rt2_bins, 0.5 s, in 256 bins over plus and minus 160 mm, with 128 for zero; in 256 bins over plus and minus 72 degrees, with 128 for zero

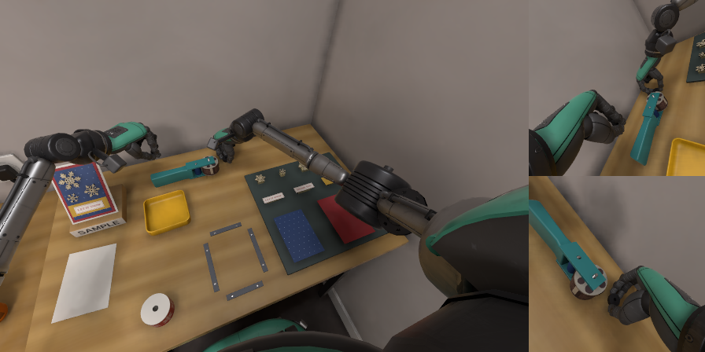R 648 -126 15, 1 0 -100, 93 36 1, 17, tips 14 31 124, 24 63 125, 5 62 124, -10 43 56, -22 42 51. L 616 70 129, 24 -24 -94, -67 66 -34, 0, tips 14 -39 124, 23 -48 125, 6 -51 125, -10 -41 66, -21 -39 59. Base. Camera 110 -30 557, 59 -26 -76, -37 -93 3

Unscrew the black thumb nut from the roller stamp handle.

0 128 128 126 128 128 128 195 126 111 132 129 138 130 128 136 130 128 128 128 128 128 128 129 121 126 129 131 135 143 128 147 129 128 108 128 128 110 128 128 128 128 128 128 128 128 128 128
